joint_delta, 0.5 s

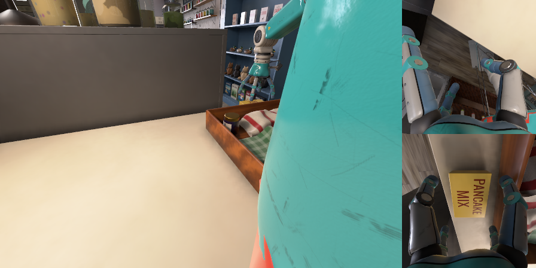R joints 27 94 -65 50 -57 64 46, 262 -789 82, 0 1 -100, -2 100 1, 126, tips 0 -71 123, 71 0 124, 0 71 123, -70 0 123. L joints 113 64 -108 127 -73 63 22, 350 201 228, 0 -1 -100, 59 -81 1, 58, tips 0 35 123, 97 0 108, 0 -36 123, -96 0 108. Torso joints 528. Base. Head -59 31. Camera 122 -77 294, 43 -73 -52, -86 -51 0

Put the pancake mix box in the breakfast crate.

R496484499487499491496500t500500500i500500500m500501500r500500500 Lt500500500i499500500m500500500r501500500 B500500500
